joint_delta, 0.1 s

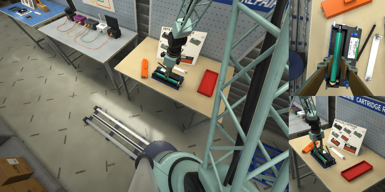R joints -33 40 116 -12 20 -45, 638 373 98, 10 -2 -99, 99 -1 10, 30. Torso joints 148. Camera 35 245 759, 41 25 -88, 53 -85 0

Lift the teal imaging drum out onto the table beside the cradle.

R500514505504475498500
